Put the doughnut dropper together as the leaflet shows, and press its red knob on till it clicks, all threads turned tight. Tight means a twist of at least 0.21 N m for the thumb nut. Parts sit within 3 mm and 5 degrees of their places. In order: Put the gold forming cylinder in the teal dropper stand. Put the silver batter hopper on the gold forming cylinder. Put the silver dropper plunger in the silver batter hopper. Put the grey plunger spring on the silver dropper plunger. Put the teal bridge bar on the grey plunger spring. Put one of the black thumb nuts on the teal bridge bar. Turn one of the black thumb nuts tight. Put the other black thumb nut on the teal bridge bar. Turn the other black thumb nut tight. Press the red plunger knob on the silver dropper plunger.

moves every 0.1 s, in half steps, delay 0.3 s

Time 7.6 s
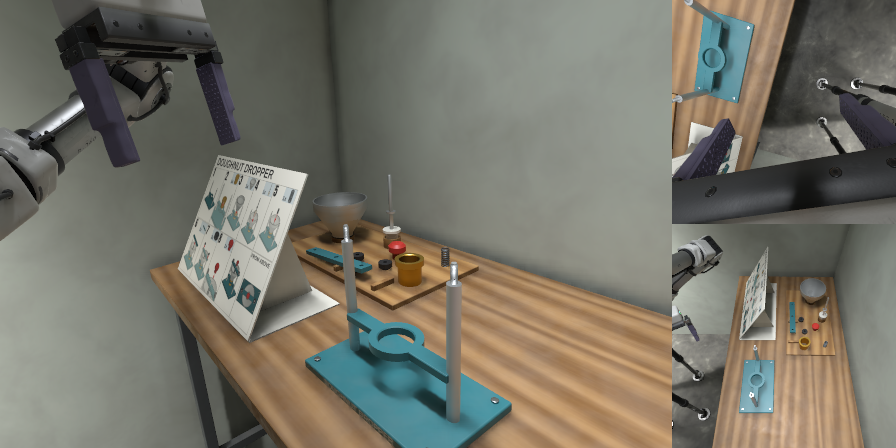C517 R465510343519598490456499410110e421490425

hold
R500494500
R500482500e500482500
R500466500e500464500
R500452500e500452500
R500444500e500450497
R500448500e500454497
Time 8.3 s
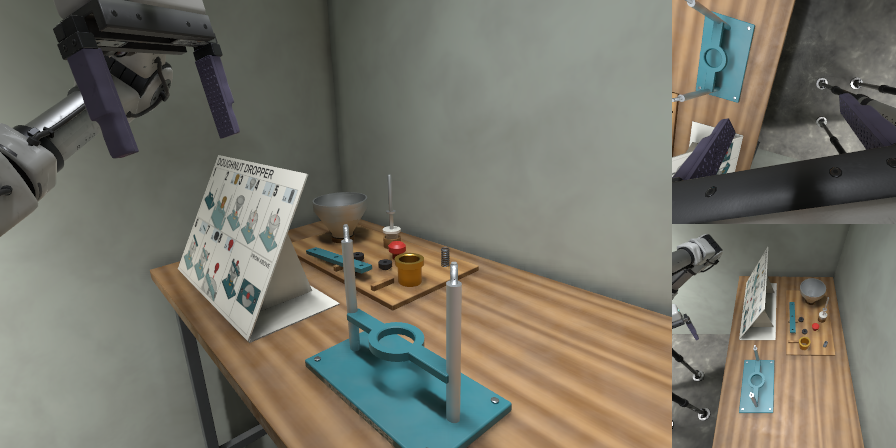C517 R465507343519598490456499410110e421489425

R500458500e501460498
R500464500e502462501
R500468500e500462503
R500478500e500470503
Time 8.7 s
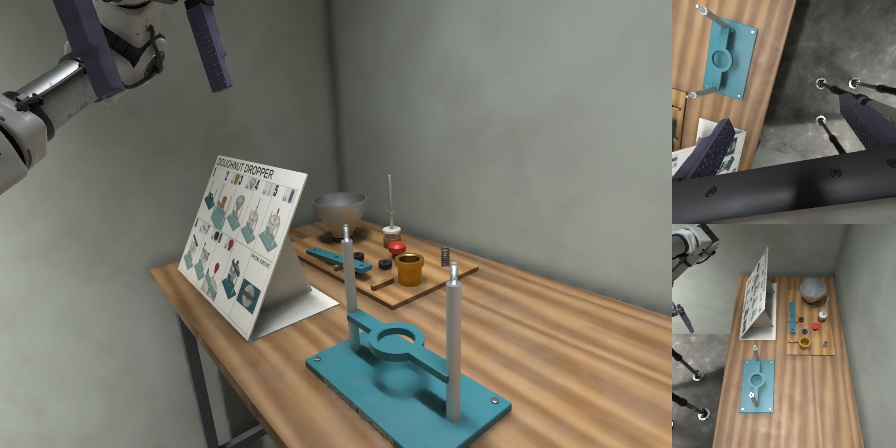C517 R465497343519598490456499410110e421478424

hold
hold
R500500500
hold
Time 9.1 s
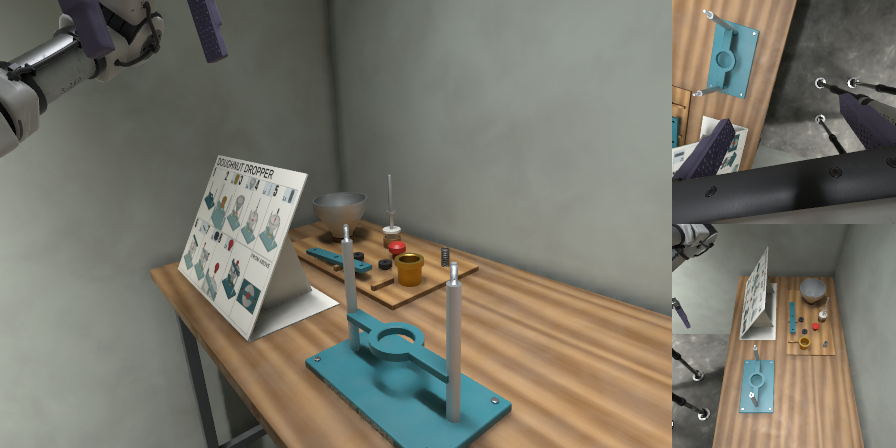C517 R465491343519598490456499410110e421471425

hold
R507508507498496499500
R516518519500488497500
R522526528498480496500
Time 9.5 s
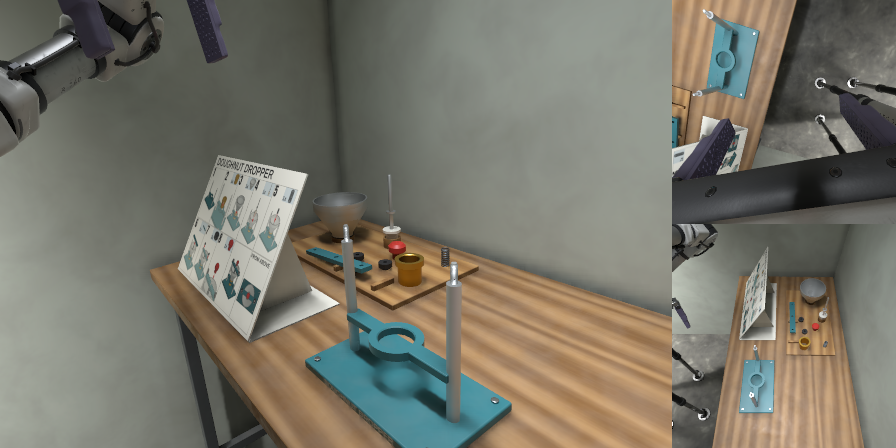C517 R465491343519598490456499410110e421471425

R525532533497474493500
R532540538499470492500
R536546543499466492500
R537546544497464490500
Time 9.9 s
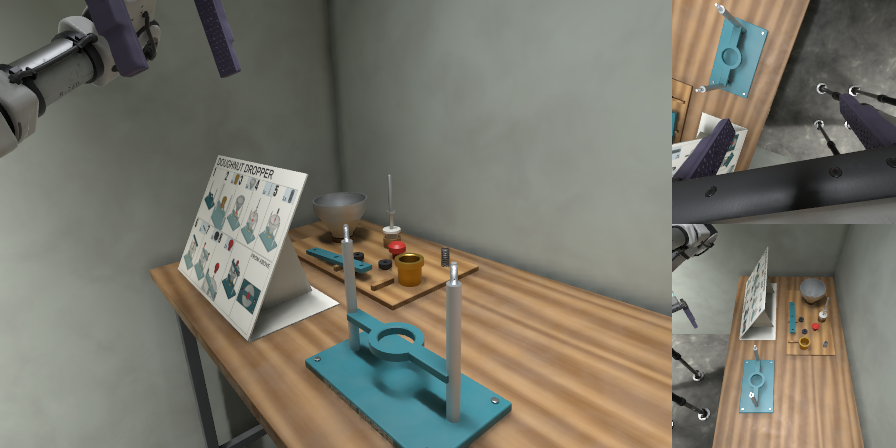C517 R468495347522597491465499406110e418473427

R538546547498462489500
R536546546501462488500
R536546546503462490500e483510507
R538546547501462491500e488510506
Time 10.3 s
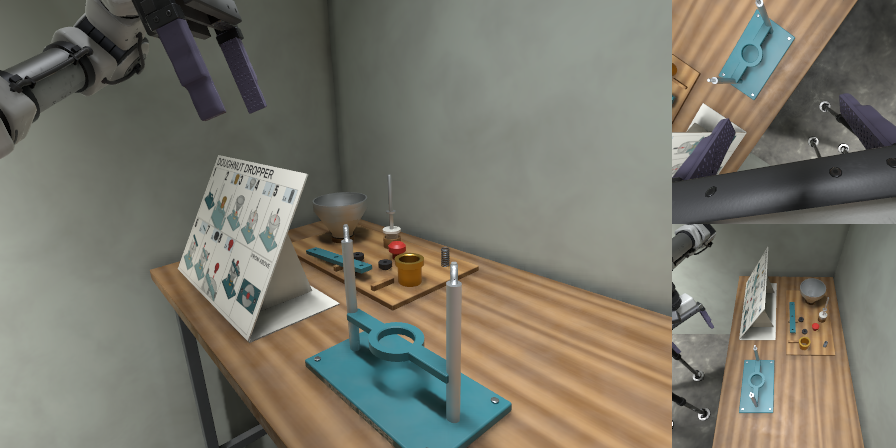C517 R476505356530595496490499401110e411476430

R537546548501464491500
R537546548503464490500
R537544548504464488500
R537542551504462491500
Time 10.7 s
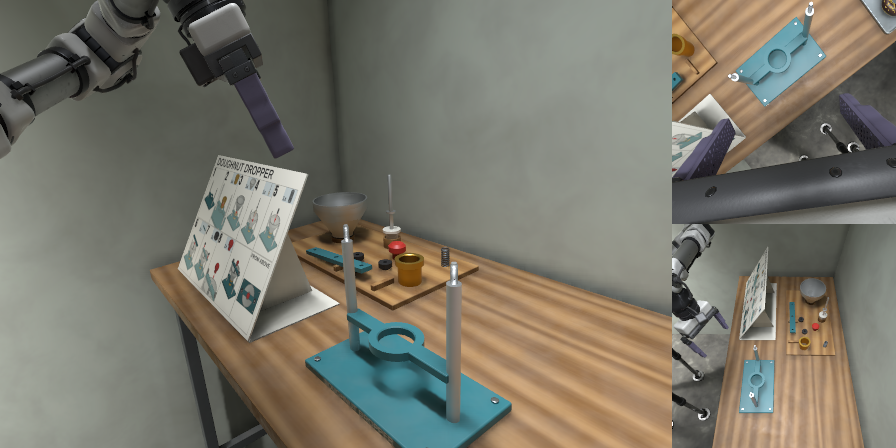C517 R484515366536593506517499402110e407478432

R537542551504462491500
R537540551504462491500
R537538551506464492500
R539538552507464493500
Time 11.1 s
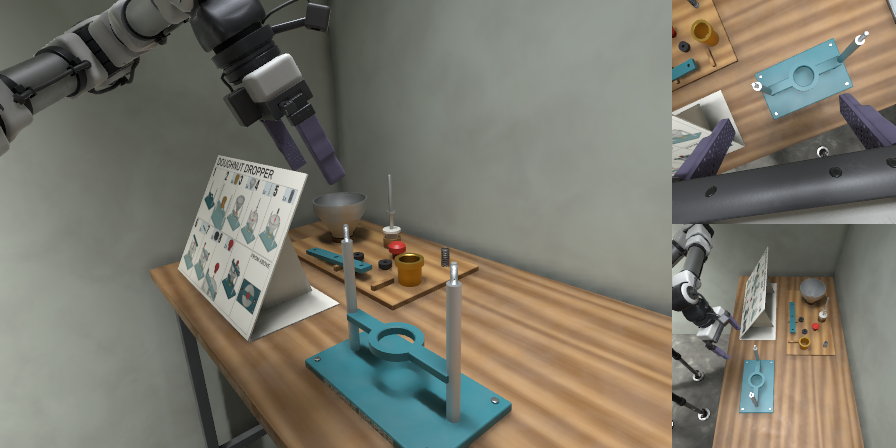C517 R492524376539590518543499410110e406478432

R539536552509464491500
R538536554507462493500
R538534554507462493500
R540534554509462494500
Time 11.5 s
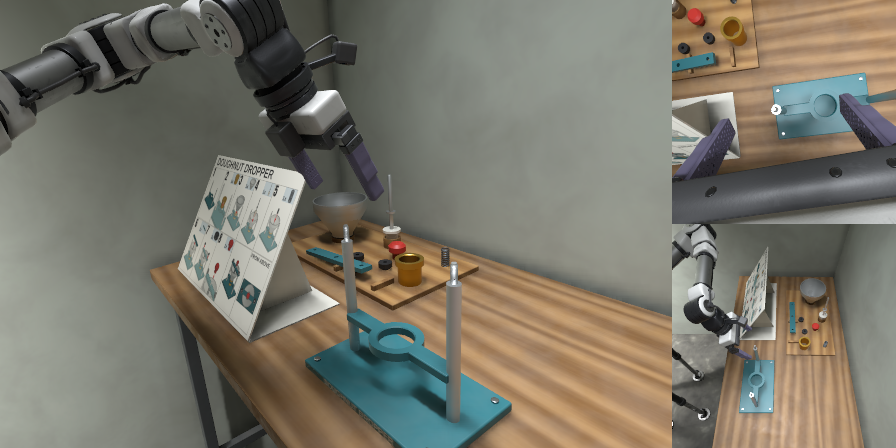C517 R500533387538587532565500424110e411478431

R539534552509464494500e550520489
R539534552509464494500
R539534552508464496500
R540532551510464497500
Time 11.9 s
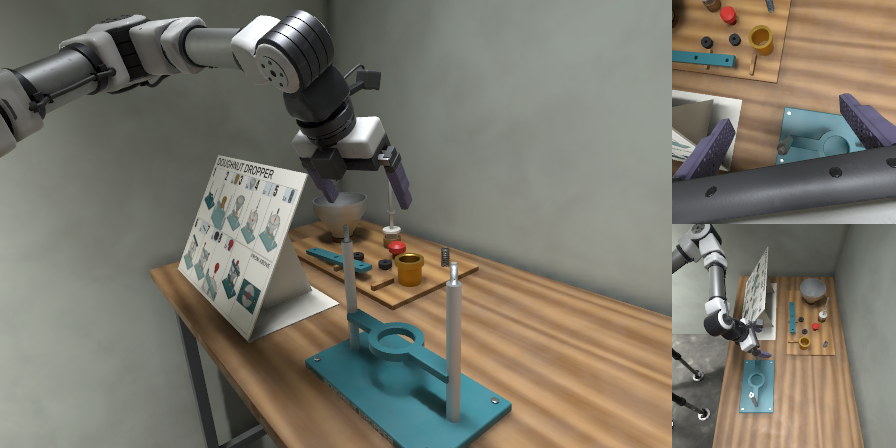C517 R508540399531583547584500445110e419479429

R538534550510462497500
R537536548510462497500
R535538547511464498500
R535538547510464500500
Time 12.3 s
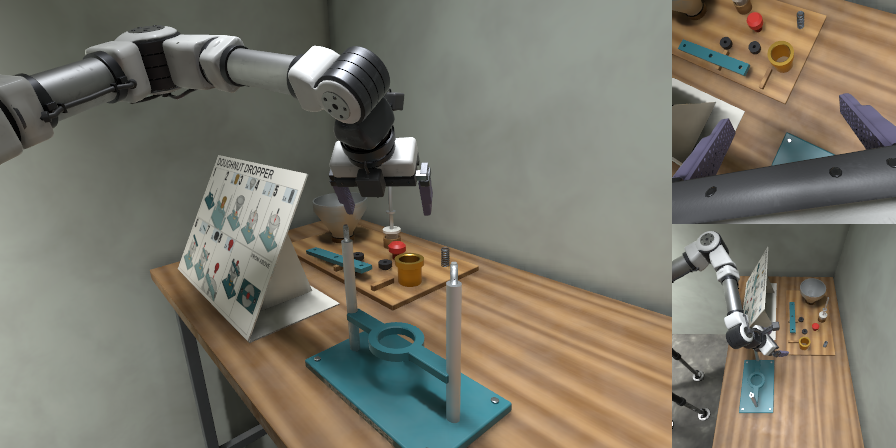C517 R516547410519579559595500469110e430483426

R536540546510464500500
R533542546510464500500
R532542545510464503500
R529544545510464503500
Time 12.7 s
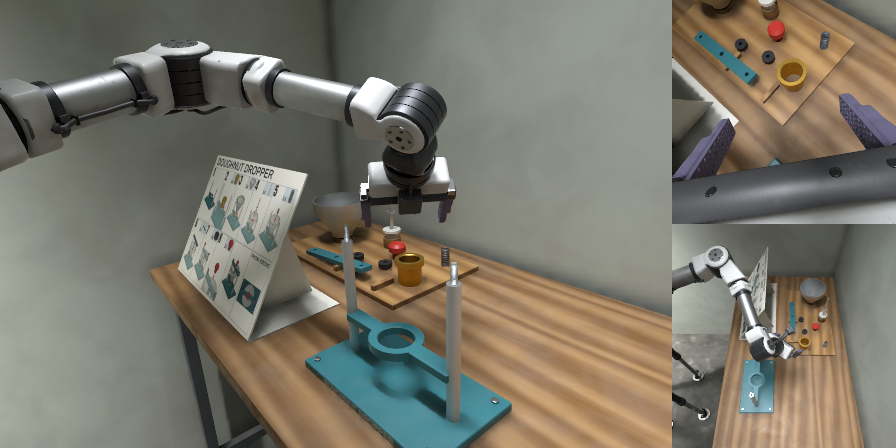C517 R524555420503574567600500496110e442490421

R526546543510464503500
R519546538509468501500
R511542533506472502500
R503536527505478503500
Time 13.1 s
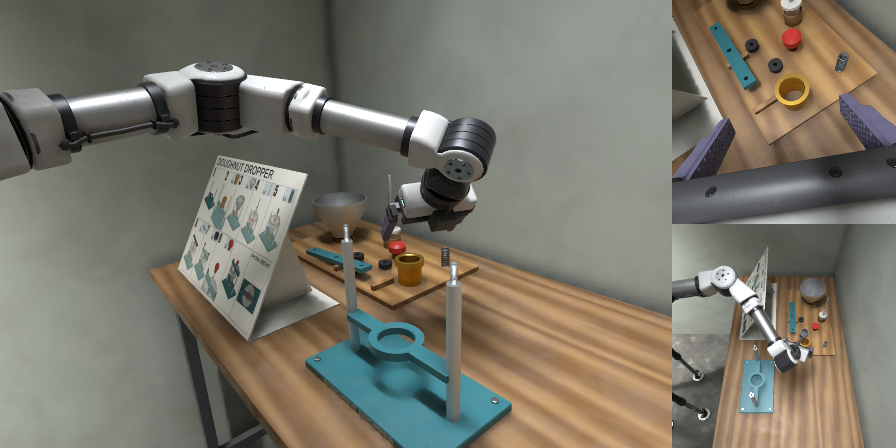C517 R531563430483569571597500523110e454499412

R499528519503486502500
R499516509503494500500
hold
R500500500500500500500
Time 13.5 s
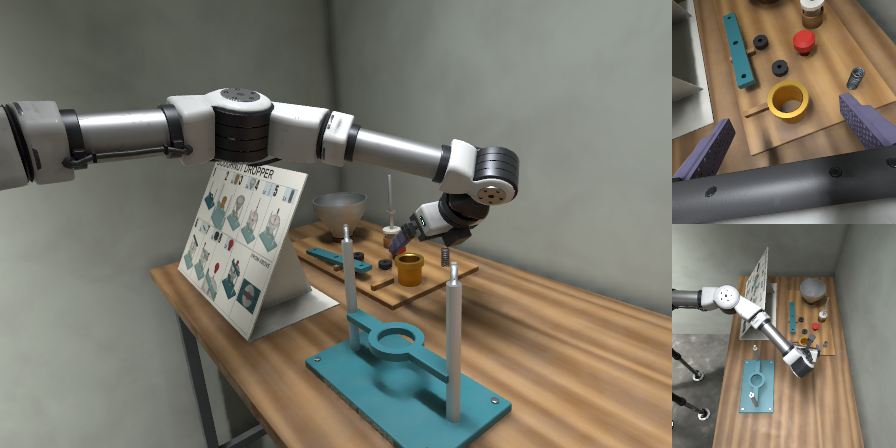C517 R533571437468565569591500541110e463509402

R500500500
hold
R499502502500500500474
R496508516
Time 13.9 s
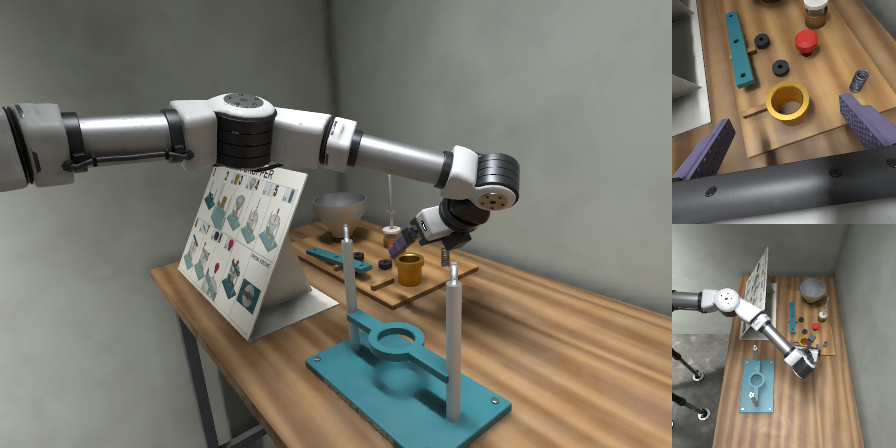C517 R533573438467564569590500543110e464511401

R489516532
R485526538
R486534537
R486538529
R489536522
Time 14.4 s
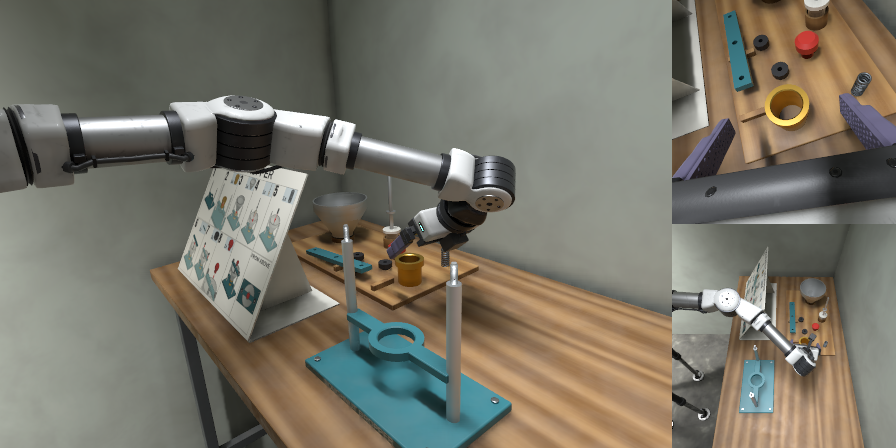C517 R532574441467564569590500543108e464512402

R493522513
R498508506
hold
hold
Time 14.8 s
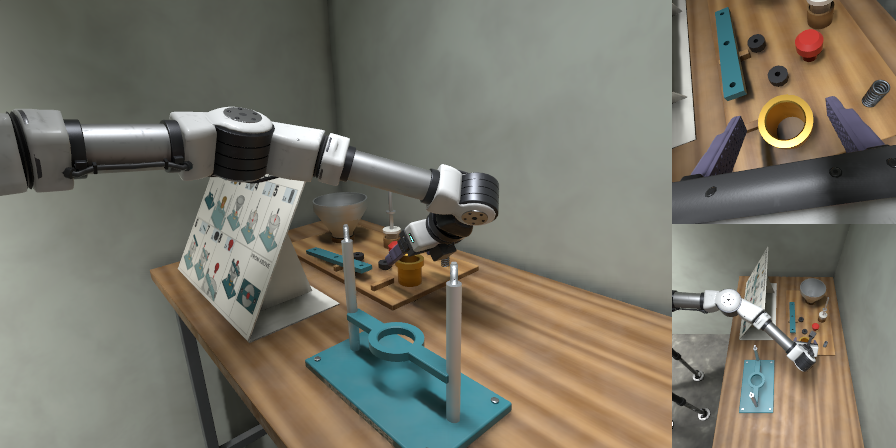C517 R529582447467564569590500543084e462516403

R500500500500500500460
R500500500500500500460
R500500500500500500460
hold
R500500500500500500460
R500500500500500500460
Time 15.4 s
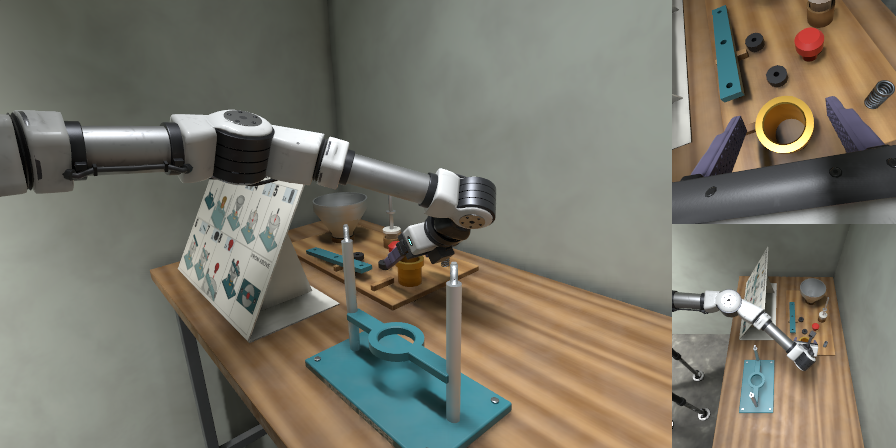C517 R529583448467564569590500543084e462517403

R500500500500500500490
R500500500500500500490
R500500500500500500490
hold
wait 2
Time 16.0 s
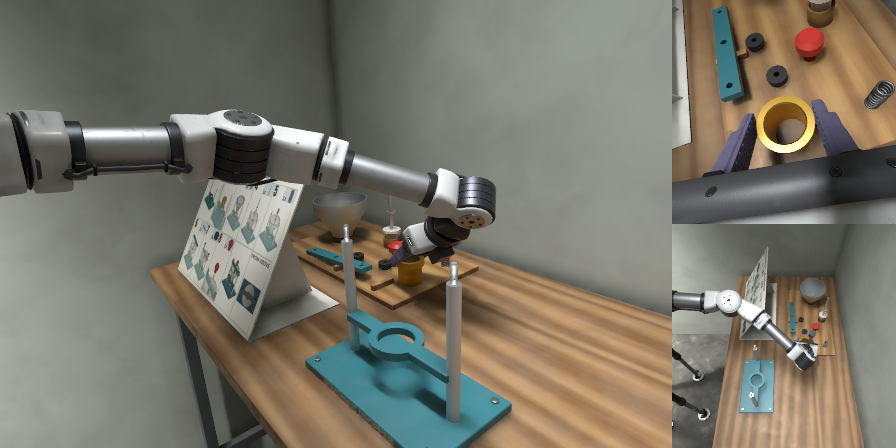C517 R529583448467564569590500543057e462517403

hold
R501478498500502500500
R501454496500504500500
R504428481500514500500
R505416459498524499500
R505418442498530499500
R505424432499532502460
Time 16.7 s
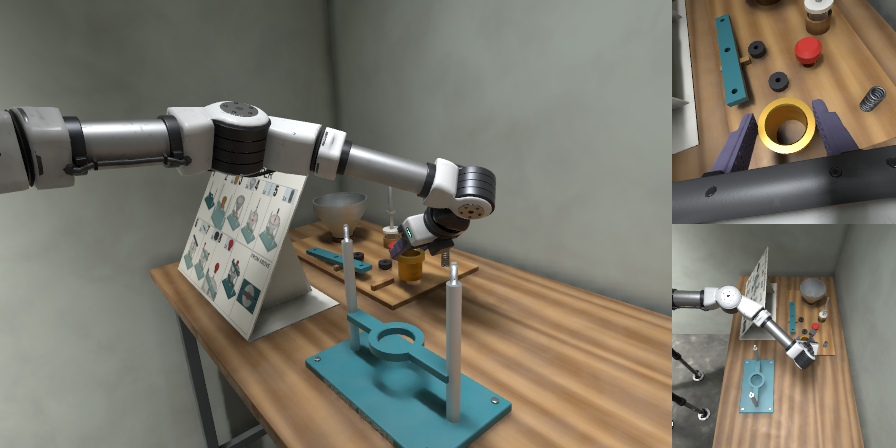C517 R529577447469564570591500540058e461514405

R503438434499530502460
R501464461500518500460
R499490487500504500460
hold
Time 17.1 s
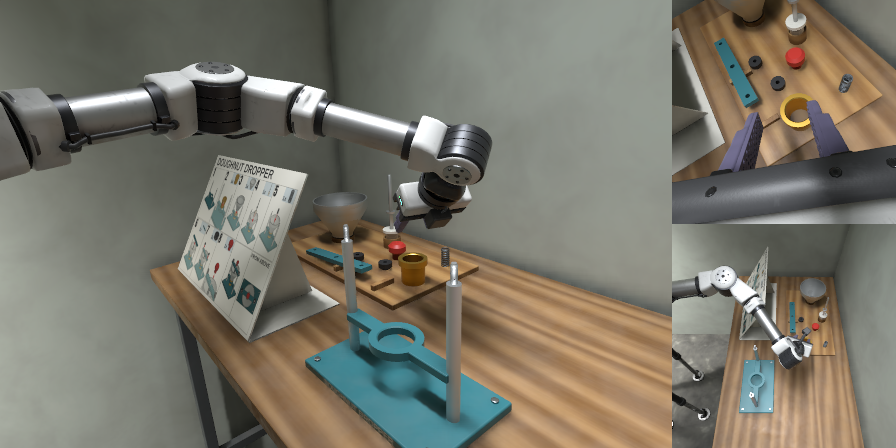C517 R530560435486565575598500519047e454499412

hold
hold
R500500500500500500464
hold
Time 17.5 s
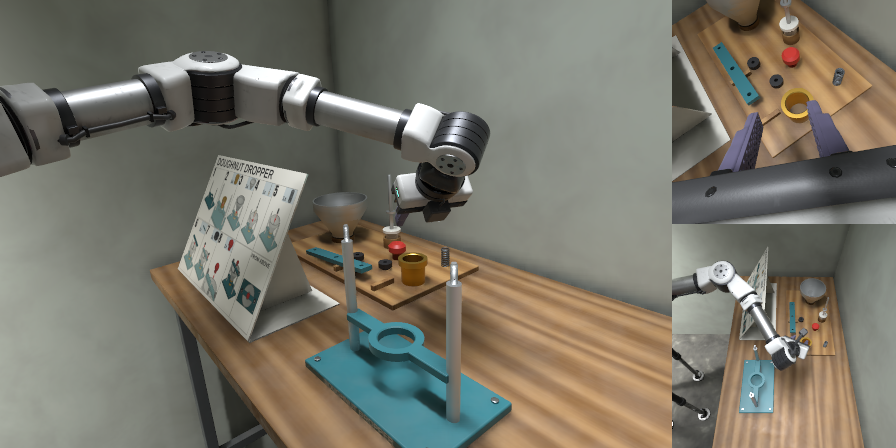C517 R529557432489565575599500515043e453496413

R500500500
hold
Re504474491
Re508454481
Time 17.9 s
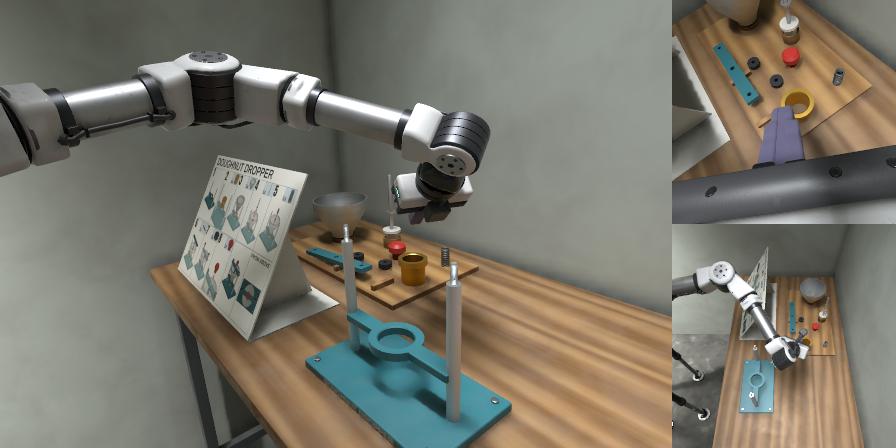C517 R529557432489565575599500515000e453496413

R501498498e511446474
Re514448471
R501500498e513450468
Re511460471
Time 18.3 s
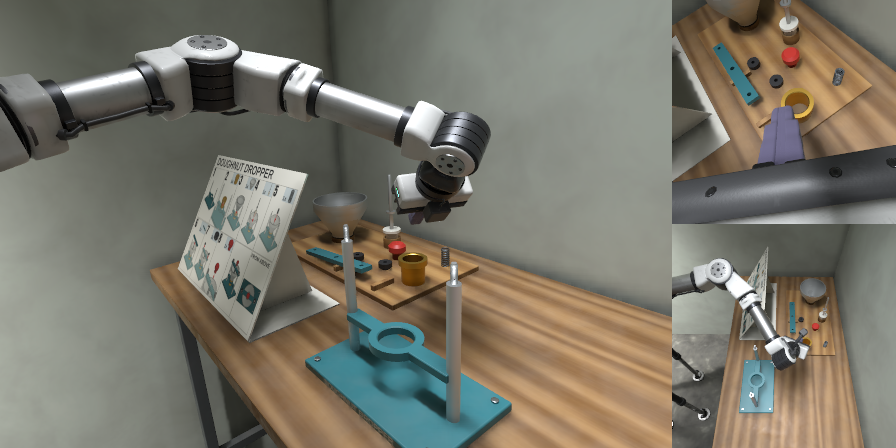C517 R529557432489565576599500515000e454491411

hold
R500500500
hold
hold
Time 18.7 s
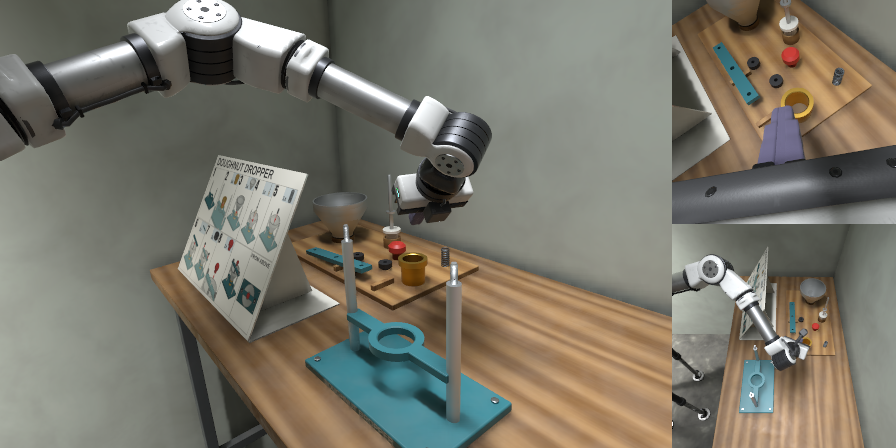C517 R529557432489564576599500515000e456481405

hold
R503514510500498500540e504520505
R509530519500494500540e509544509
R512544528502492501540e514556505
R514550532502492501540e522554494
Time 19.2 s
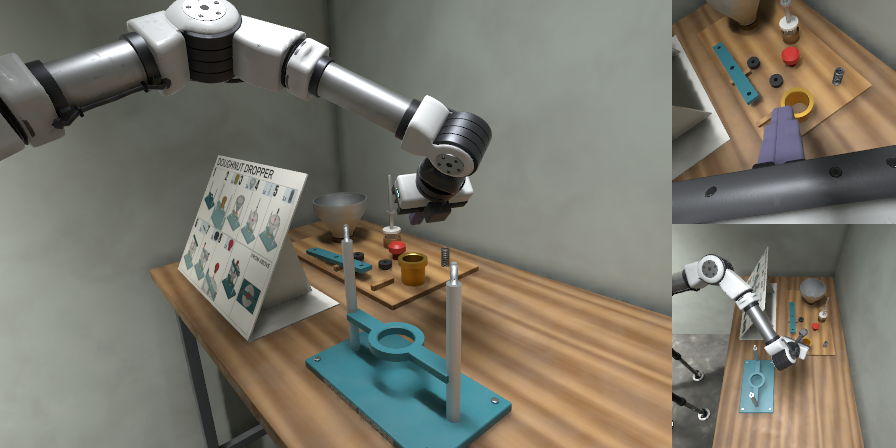C517 R529557432489565575599500515000e457481404

R509546529500492500540e517544493
R504538522500492500540
R501520513501496498538
R501508506
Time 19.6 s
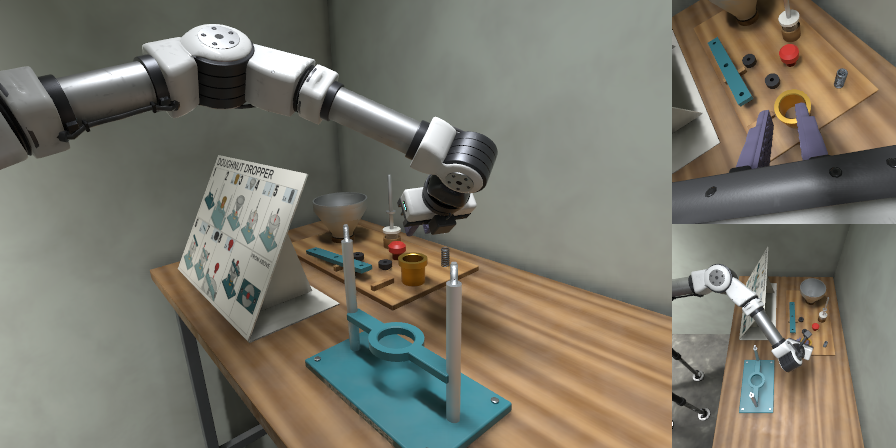C517 R532565437484564575598500520032e459491405

R500500500500500500500
hold
hold
R497514510
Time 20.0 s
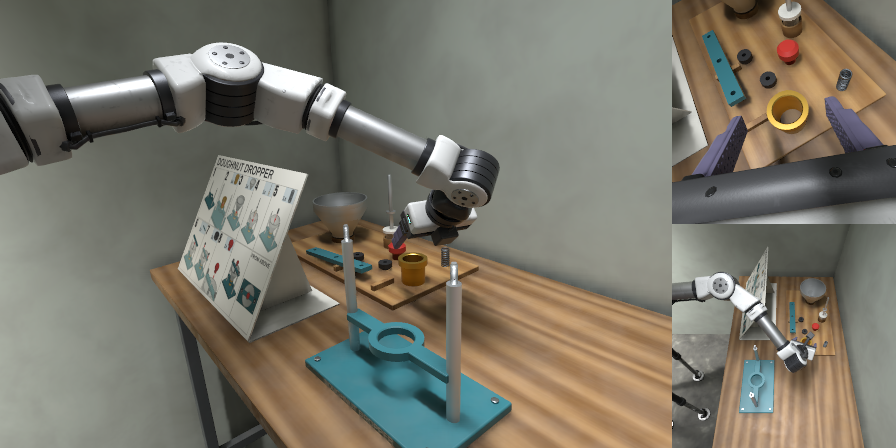C517 R532570440482564575597500524084e461495404

R495530521e496526509
R492542529e491540516
R492542529e491542516
R493540527e493534510
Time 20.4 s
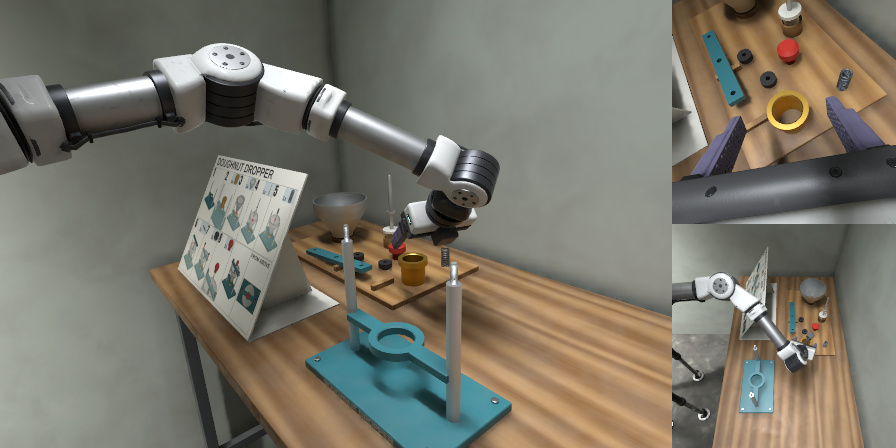C517 R532571441482564574597500524084e461496404

R495536524e499522502
R495522514e499512502
R499508504
hold
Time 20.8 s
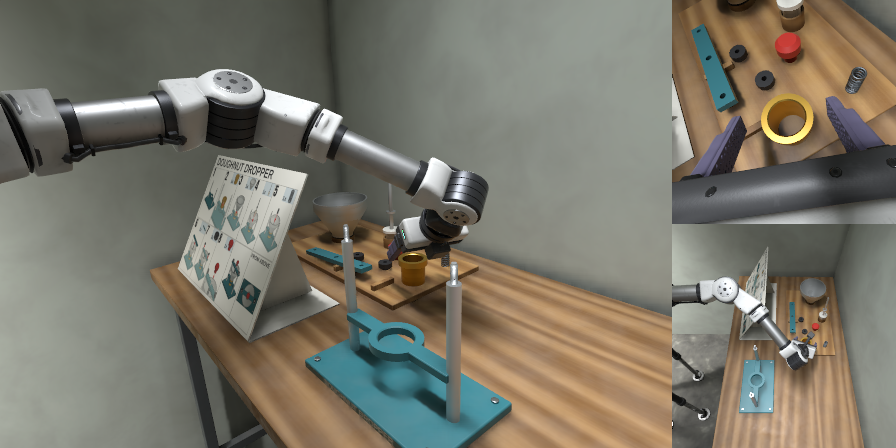C517 R531580446482564574597500524084e460504407

hold
R500500500500500500460
R500500500500500500460
R500500500500500500460
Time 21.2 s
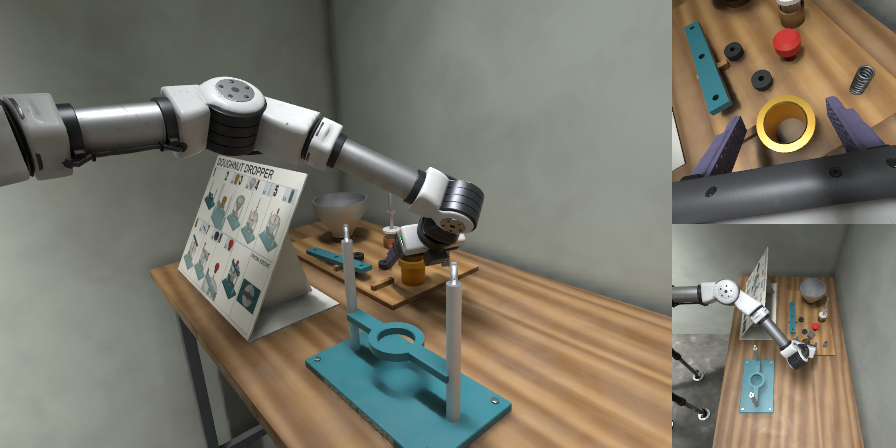C517 R530583448482564574597500524084e460506407

R500500500500500500460
R500500500500500500460
R500500500500500500490
R500500500500500500490
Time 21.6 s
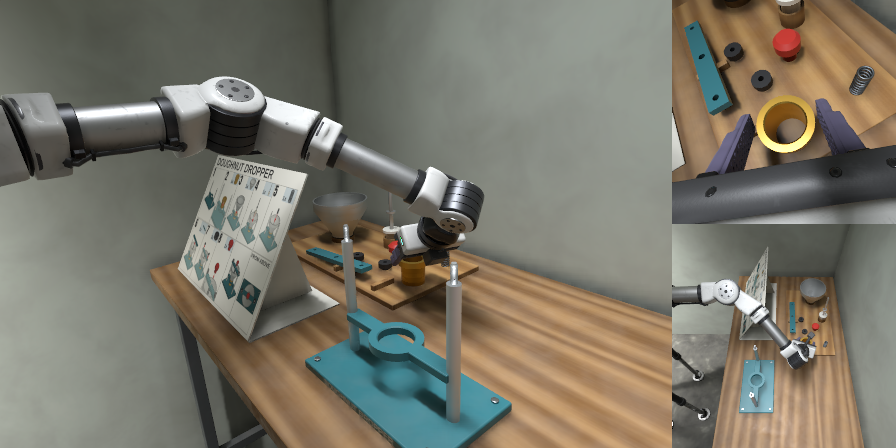C517 R530583448482564574597500524058e460506407

R500500500500500500490
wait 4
R498478499
R498454496
R497428480501504498500
R495418459500510500500
R492414445500520500500
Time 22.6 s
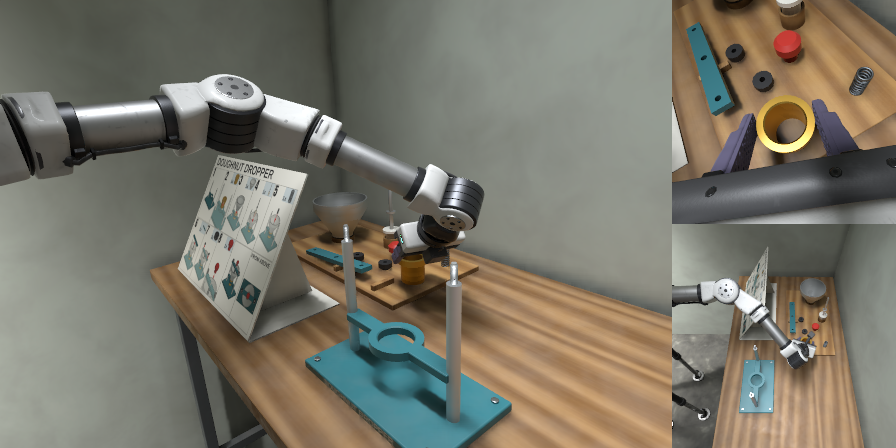C517 R530580448482564574597500524058e459505407

R493418438500528500500
R490422429500534500500
R489426423500534500500e457444518
R487434419500534500500e459460520
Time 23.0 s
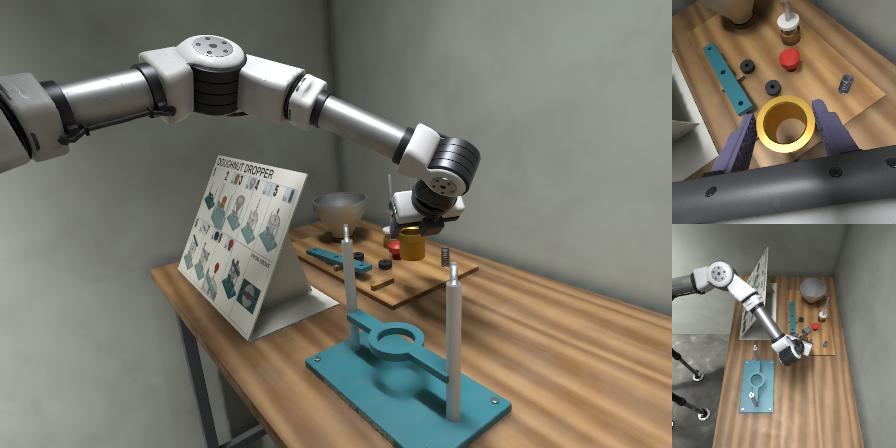C517 R529564439490564576599500513058e455492410

R485444415500534500500e462478522
R482456408500536500500e470480515
R478470403500536500500e477494515
R475492401500536500500e488512513
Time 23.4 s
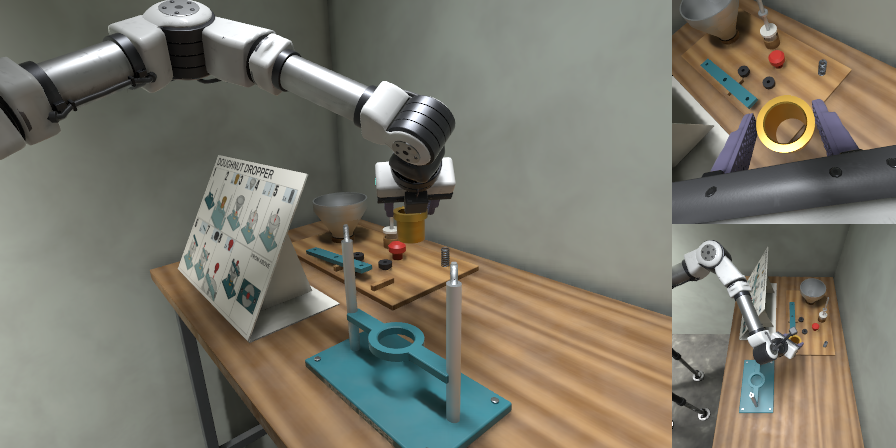C517 R526550423509565576599500488058e446479414

R474512400500534500500
R474526403500534500500
R474534403500536500500
R476542406499536502500
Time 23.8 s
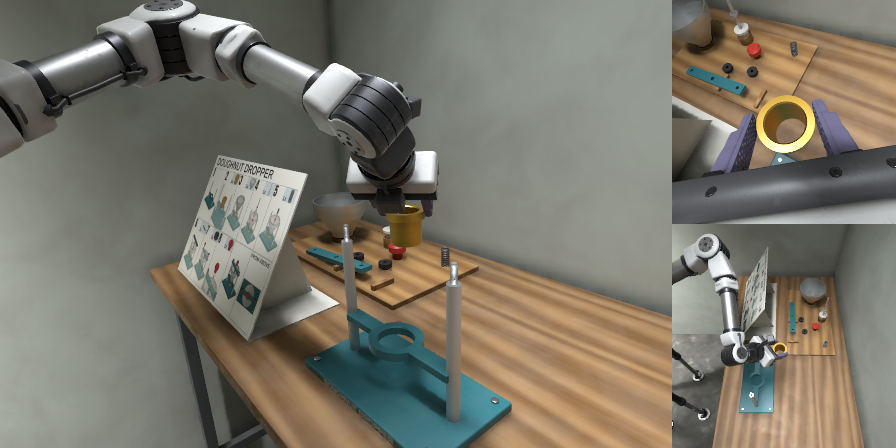C517 R521546403528565571593500463058e441477417

R479546416499534502500
R485544435500528500500
R490538456500520500500
R495522477
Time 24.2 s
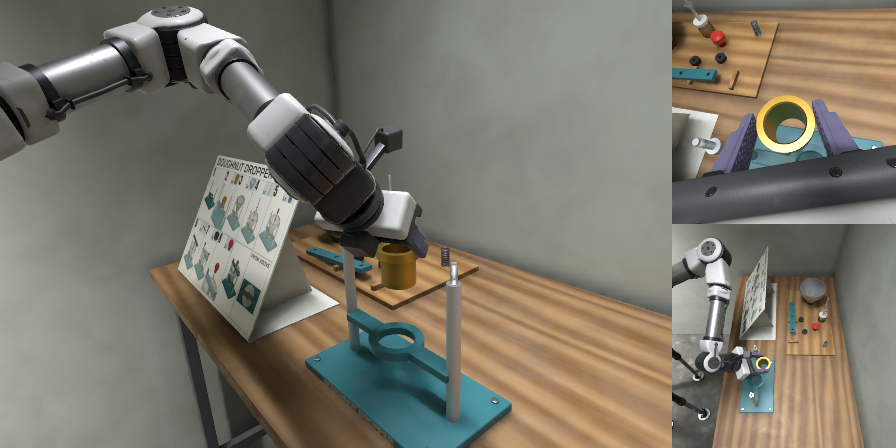C517 R515554383545565561580501440058e443480417

R499508492
R500500500500500500500
hold
R500498500
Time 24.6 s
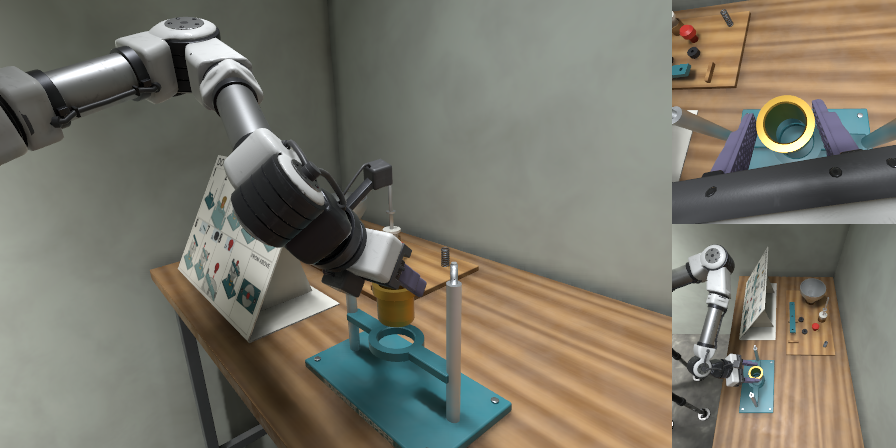C517 R513561375552565555573501431058e446484415

R499508494
R497518490
R496518492
R498512496
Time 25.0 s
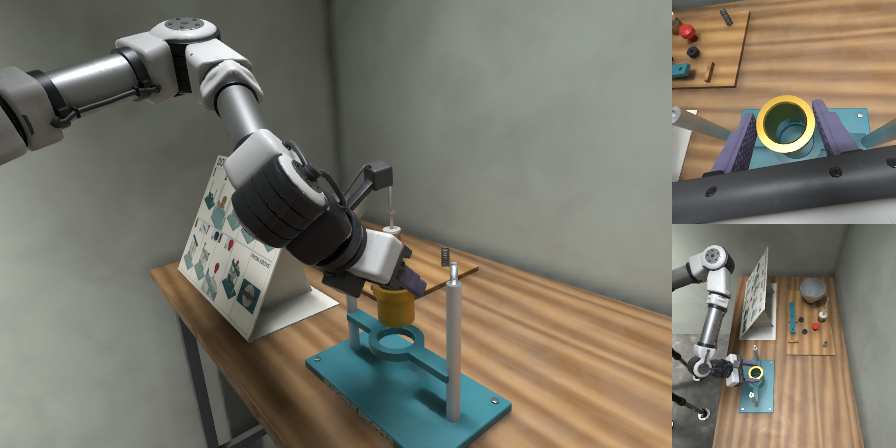C517 R514561375552565555573501431058e446484415

R498510499
R500512500
R500514500
R500516500
